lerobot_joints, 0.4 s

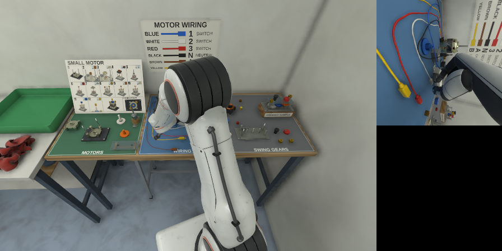R joints -7 27 118 -111 57 63, 632 -141 40, -8 -75 -65, 99 -15 4, 4, tips 21 48 177, 22 85 178, 9 61 105, -14 57 94, -30 56 84. Torso joints 500. Base. Camera 17 129 717, 64 -24 -73, -35 -94 0
{"j1.pos": -7.2, "j2.pos": 26.9, "j3.pos": 118.3, "j4.pos": -111.0, "j5.pos": 57.1, "j6.pos": 63.4, "grip.pos": 3, "thumb_x.pos": 21.4, "thumb_y.pos": 47.6, "thumb_z.pos": 176.6, "index_x.pos": 22.3, "index_y.pos": 84.9, "index_z.pos": 178.4, "middle_x.pos": 9.3, "middle_y.pos": 61.5, "middle_z.pos": 105.0, "ring_x.pos": -14.0, "ring_y.pos": 57.1, "ring_z.pos": 93.7, "little_x.pos": -30.0, "little_y.pos": 55.7, "little_z.pos": 84.3, "t1.pos": 500.3, "forward.pos": 0.0, "left.pos": 0.0, "turn_left.pos": 0.0}

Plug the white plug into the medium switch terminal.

{"j1.pos": -7.2, "j2.pos": 29.0, "j3.pos": 117.4, "j4.pos": -112.9, "j5.pos": 56.6, "j6.pos": 65.3, "grip.pos": 3, "thumb_x.pos": 20.7, "thumb_y.pos": 47.6, "thumb_z.pos": 176.8, "index_x.pos": 22.0, "index_y.pos": 84.5, "index_z.pos": 178.1, "middle_x.pos": 9.2, "middle_y.pos": 60.9, "middle_z.pos": 104.6, "ring_x.pos": -14.1, "ring_y.pos": 57.1, "ring_z.pos": 93.6, "little_x.pos": -29.7, "little_y.pos": 55.8, "little_z.pos": 84.0, "t1.pos": 500.2, "forward.pos": 0.0, "left.pos": 0.1, "turn_left.pos": 0.0}
